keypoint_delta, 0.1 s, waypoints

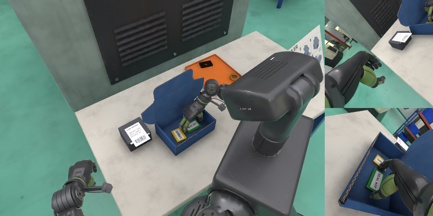R 89 964 677, -1 100 0, -86 -1 -51, 84, tips 15 -3 124, 24 96 125, 7 96 125, -10 41 61, -22 39 56. L -302 806 352, -4 98 18, 15 18 -97, 32, tips 15 -23 124, 21 -70 125, 4 -70 125, -12 -71 122, -27 -73 109. Base. Camera 989, -5 77 63, 100 6 0

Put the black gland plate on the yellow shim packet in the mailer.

R500469500496500498504500503t500500500i500500500m500500500r500501503l500500501 L500500500500500496501499505t500500500m500500500r500501500 B500500500
